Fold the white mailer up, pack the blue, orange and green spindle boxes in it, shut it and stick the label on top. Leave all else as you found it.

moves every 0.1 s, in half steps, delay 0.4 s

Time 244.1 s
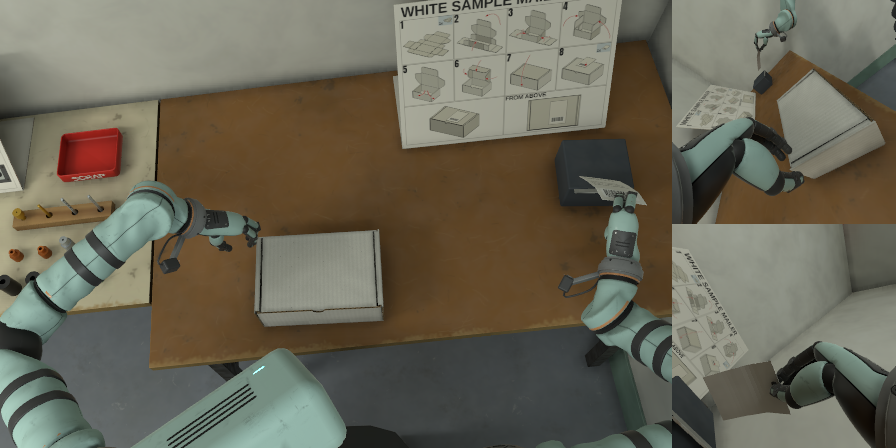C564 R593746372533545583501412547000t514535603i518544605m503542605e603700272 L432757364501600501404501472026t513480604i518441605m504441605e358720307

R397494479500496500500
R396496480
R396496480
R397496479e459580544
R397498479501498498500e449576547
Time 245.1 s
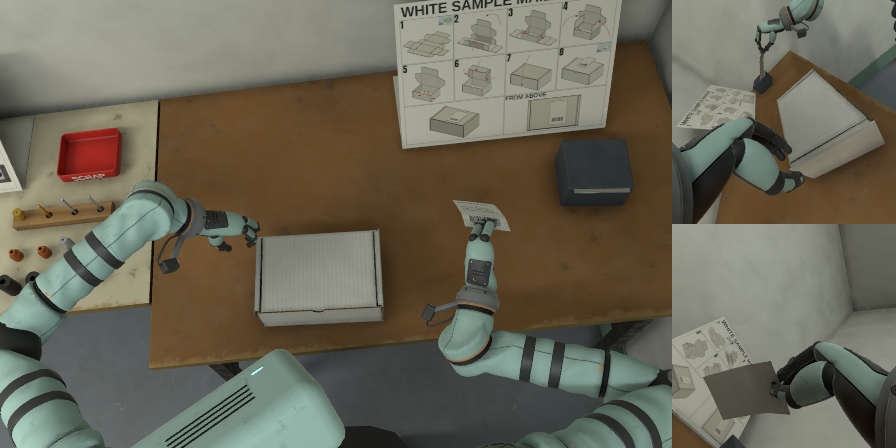C564 R536743361532545584500412547000t514535603i518544605m503542605e591731288 L432757364501600501404501472026t513480604i518441605m504441605e358719307

R397498479e403550529
R399502480500498500500e401542525
R399504480500496500500e400534520
R399504480t499510496e400528512
R399502480e399520507
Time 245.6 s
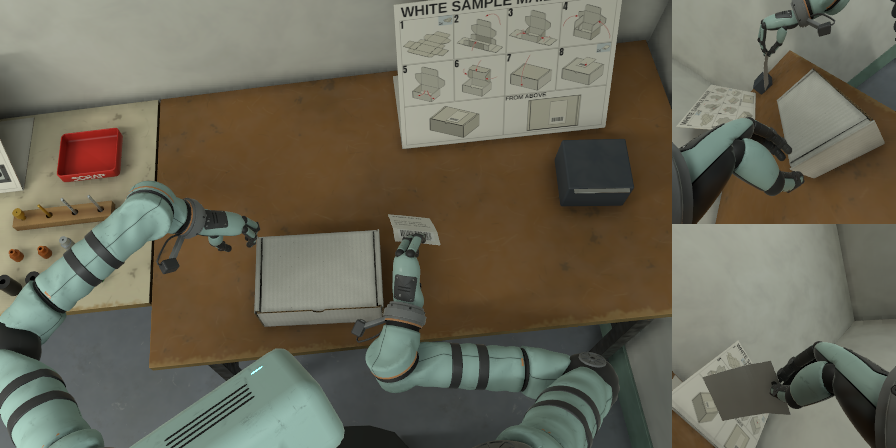C564 R507743355530545584500412547000t514535603i518544605m503542605e568751299 L432757364501600501404502472026t513480604i518441605m504441605e358719307

R408502481e407514503
R443500487500498500500
hold
R504498498
hold
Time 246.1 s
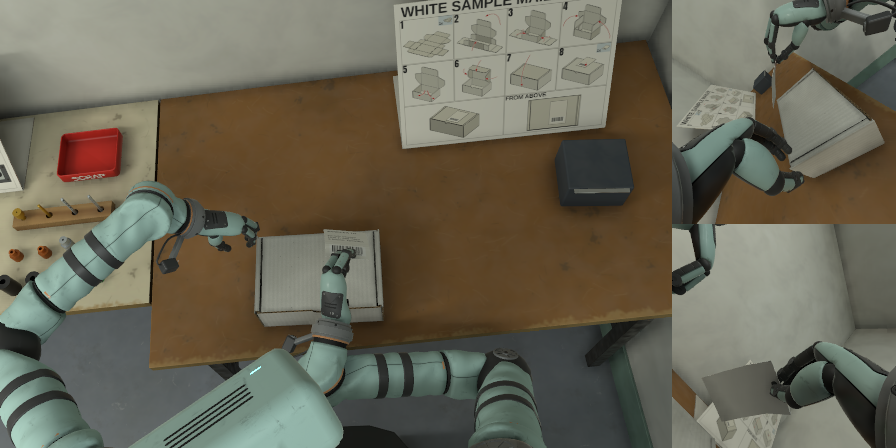C564 R478745350530545585499412547000t513535603i518544605m503542605e539761303 L432757364501600501404502472026t513480604i518441605m504441605e358719307

hold
hold
R501498498
R503498500
hold
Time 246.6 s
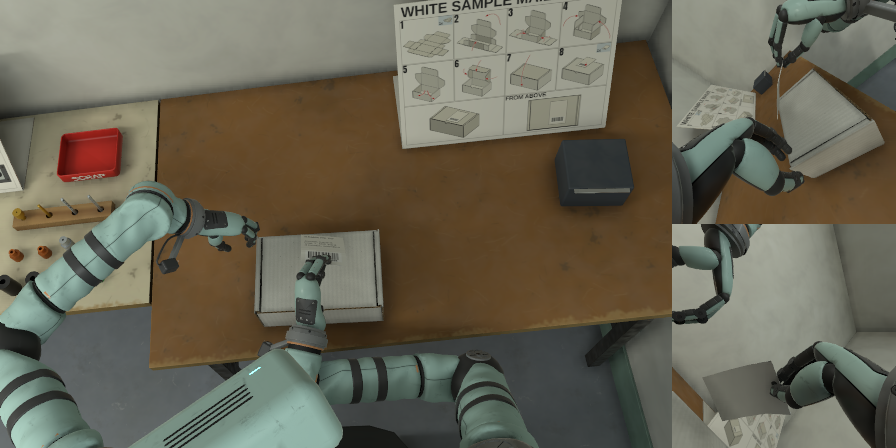C564 R471745349529545585499412547000t513535603i518544605m503542605e532762302 L432757364502600501404502472026t513480604i518441605m504441605e358719307

hold
hold
R501510498501500488500
R500524497500500476500
R501528496501500474500
R501526496500500480500
